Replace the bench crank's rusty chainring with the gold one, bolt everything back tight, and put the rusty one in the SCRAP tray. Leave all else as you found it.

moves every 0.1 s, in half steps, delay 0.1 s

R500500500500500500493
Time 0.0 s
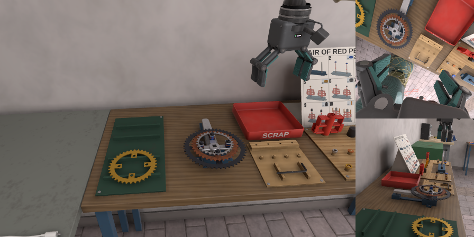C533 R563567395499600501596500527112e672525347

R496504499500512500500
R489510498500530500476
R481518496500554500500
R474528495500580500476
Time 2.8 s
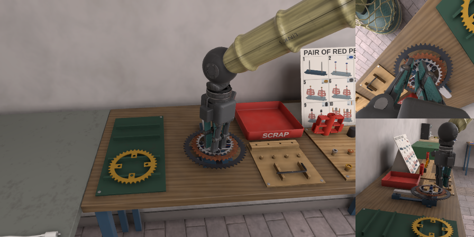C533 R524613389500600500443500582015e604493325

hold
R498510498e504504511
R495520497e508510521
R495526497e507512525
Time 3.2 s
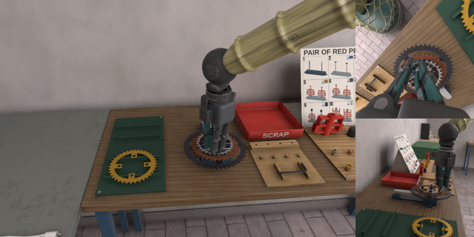C533 R523614388500600500443500582015e604494326

R497524497e507512523
R498512498
hold
hold
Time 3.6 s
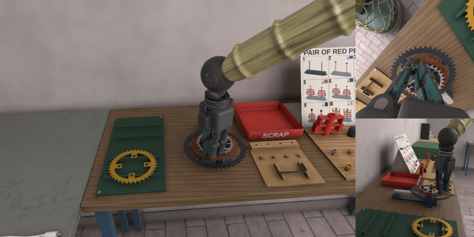C533 R522618388500600500443500582015e605496330

R502500498500500500485
hold
R500500500
hold
hold
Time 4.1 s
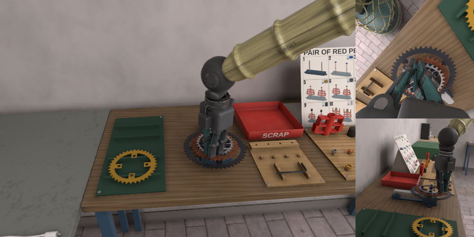C533 R523618388500600500443500582008e606496330

hold
R500500500500492500500e515506511
R500500500500482500500e528512525
R502500498500474502500e543520538
R502502498500468502500e556530551
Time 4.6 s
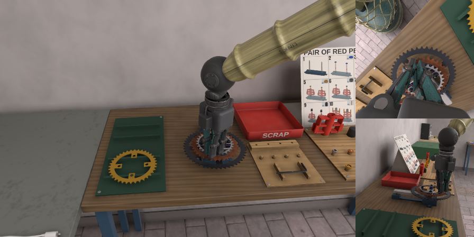C533 R523618388501600500438500578008e608497332

R503502497498456502500e577550574
R503502497498442500500e583560581
R507502496498418502500
R510502498497398503500
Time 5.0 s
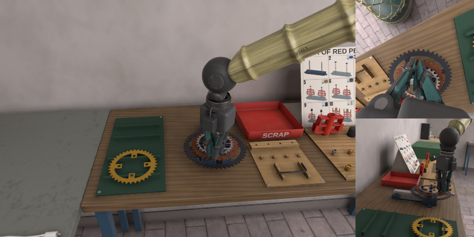C533 R524618387501600501416500555008e622506345

R510502500497390503500
R511502504498388502500
R509502506498396502500
R506502509498404502500e532546536
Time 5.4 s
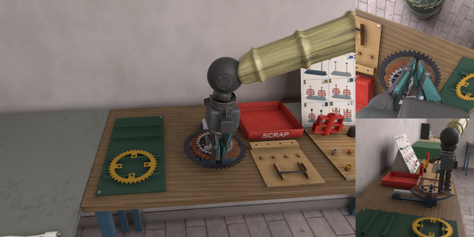C533 R527618386500600500402500479008e635518358

R504502509500404502500e522534526
R502502512500396502500e523542530
R501502514500392502500
R497502515498392502500
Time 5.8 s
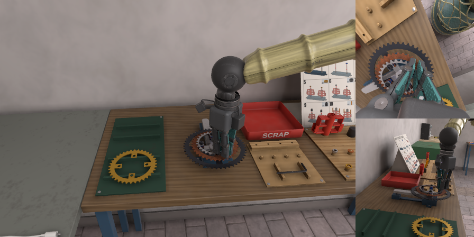C533 R530618388500600500442500419008e642527364

R493502516498392502500
R491502514500392502500
R486502513501392504500
R484502512498394502500
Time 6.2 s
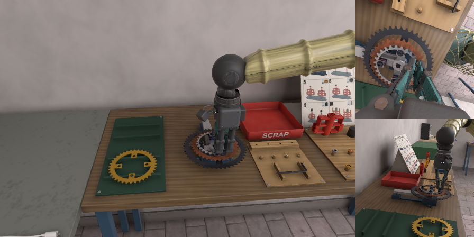C533 R530618391501600500519500402008e646539372

R482502510498394502500
R481502506499394504500
R478502505499394504500
R478502501499394504500
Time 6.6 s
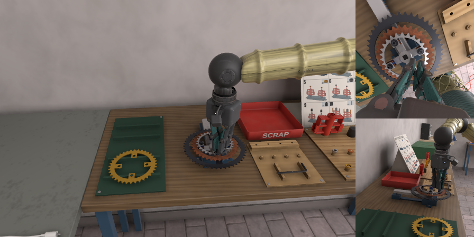C533 R529618394501600500583499445008e646548378

R477502499499394504500
R478502494499394504500
R480502492498400502500
R484502493498434502500
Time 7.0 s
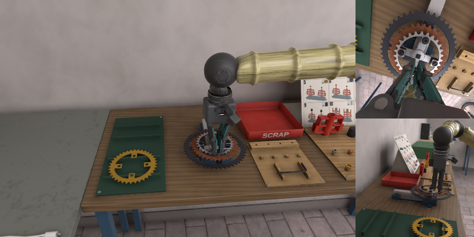C533 R525618394501600500598499522008e644556382

hold
hold
hold
R495500497498506502510
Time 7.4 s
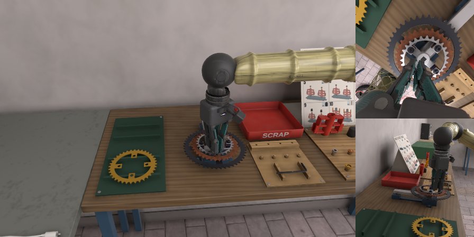C533 R524618394501600500587499549008e643558384

R495498497498518502507
R502498500500554502500
R511498502502590500500
R512496499500604500500
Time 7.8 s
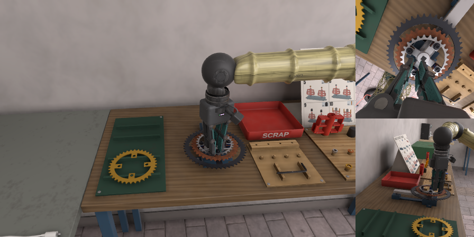C533 R524618394500600500595500532015e644557383

R512498498500604500500
R511498496502604500500
R509498492502604500500e506466478
R508498490500604500500
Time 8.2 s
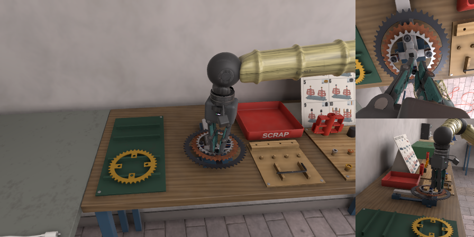C533 R527617394500600500589500455015e646549378

R508500490500604500500
R508500488500604500500
R503500487502604500500
R501498487500604498500
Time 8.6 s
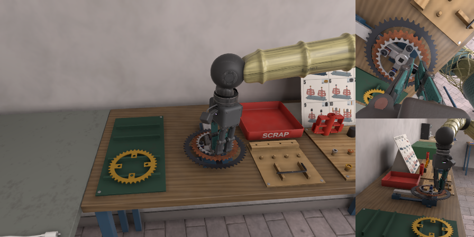C533 R529617392499600500531500405015e646541373

R499498486500606498500
R495500487502608500500
R493500487502608500500
R492498490500608500500
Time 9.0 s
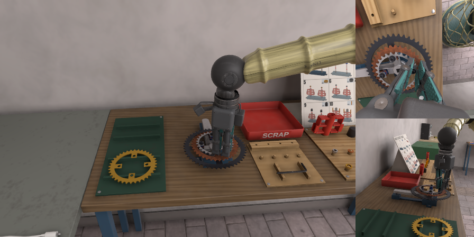C533 R529618389500600500453500412015e643529366

R488498492500610500500
R486498493500614500500
R487500495502614498500
R487500499502614498500
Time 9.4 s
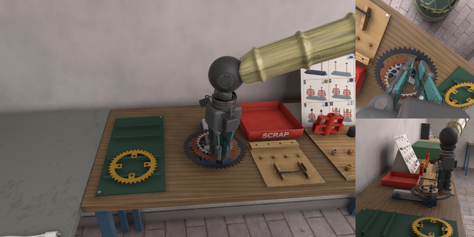C533 R526617387499600500403499476015e635517357

R486498503500614500500
R487498507500614500500
R488500509502614500500e425448436
R488500511502614498500e420450433
